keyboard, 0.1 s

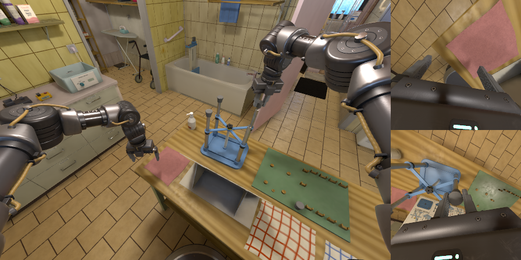R 303 394 573, 1 100 7, 100 -1 3, 30. L -251 622 420, 0 100 0, 100 0 5, 110. Base. Camera 729, 0 70 71, 100 0 0

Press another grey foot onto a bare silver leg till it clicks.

R> a2 f4 s1 x2
